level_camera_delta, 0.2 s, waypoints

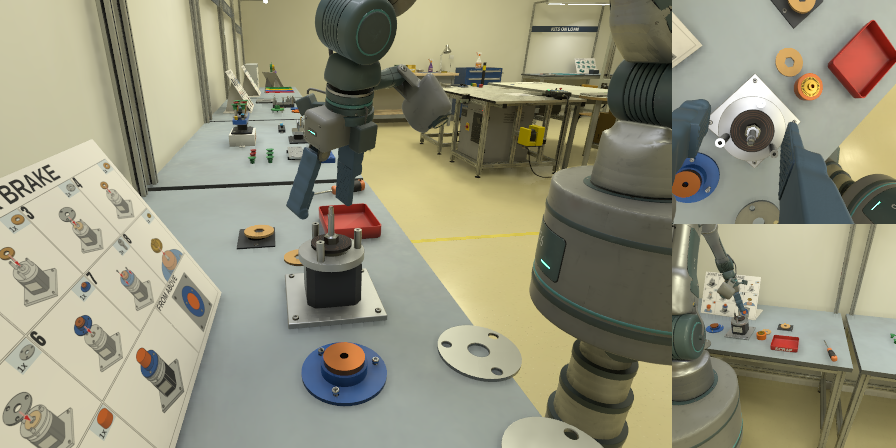R 8 208 613, -6 96 28, 78 -13 61, 74. Base. Camera 376, 0 38 92, 100 0 0

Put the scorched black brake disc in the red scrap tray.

R501521501500500500500 B500500500
